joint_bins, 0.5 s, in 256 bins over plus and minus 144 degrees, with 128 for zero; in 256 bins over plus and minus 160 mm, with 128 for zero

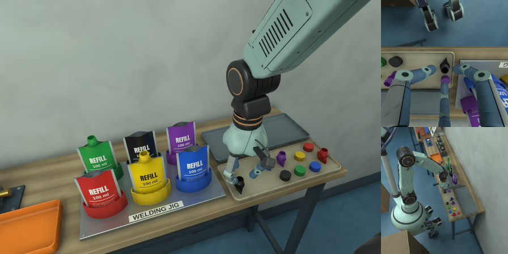R joints 12 -1 135 4 36 -54, 288 -63 66, 0 0 -100, 78 63 0, 40, tips 0 -28 146, 24 14 147, -24 14 146. Torso joints 166. Camera 33 278 523, 63 -48 -61, -63 -78 -4

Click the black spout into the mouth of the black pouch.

128 130 129 128 125 128 53 128 131 129 124 126 128 131 126 128 128
